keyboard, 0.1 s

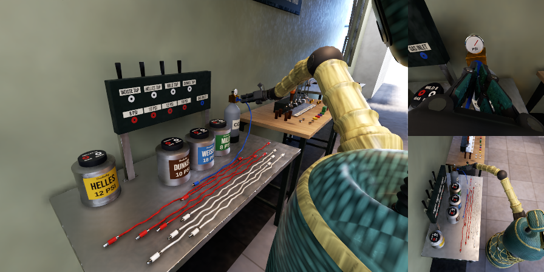R 275 303 1355, -78 28 56, 62 42 66, 7. Base. Camera 638, 0 39 92, 100 0 0

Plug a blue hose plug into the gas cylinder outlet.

> a5 w2 x7
